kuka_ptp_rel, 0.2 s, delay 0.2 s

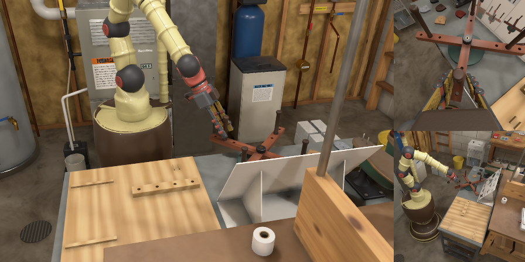R joints -13 -19 39 111 36 24 -57, 515 185 102, 40 34 -85, 65 -76 0, 36. Torso joints 42. Base. Camera 1447 -495 793, -73 44 -52, 51 86 1

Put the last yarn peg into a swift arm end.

PTP_REL {A1 1.97, A2 -3.30, A3 -1.64, A4 2.44, A5 -1.50, A6 2.89, A7 0.32}
GRIP(60.0)
